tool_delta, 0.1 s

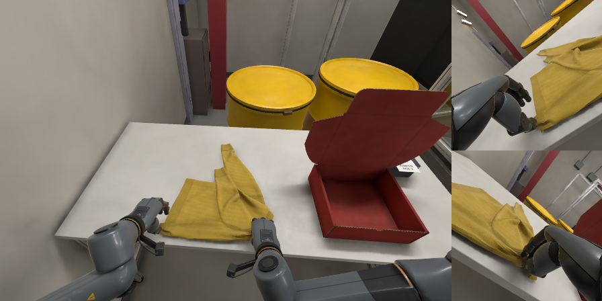R 96 643 248, 2 97 24, 9 -24 97, 0, tips 16 44 121, 24 57 125, 6 58 125, -13 52 121. L -201 594 277, 2 99 16, -8 16 -98, 36, tips 17 -21 124, 26 -73 125, 6 -73 125, -15 -73 121. Base. Head 7 46. Camera 669, 0 72 70, 100 0 0

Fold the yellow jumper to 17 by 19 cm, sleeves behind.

R500500500t505523489i498483493m500491496r500501500 L508481494498499500501t500500500i500500500m500500500r500500500 B500500500
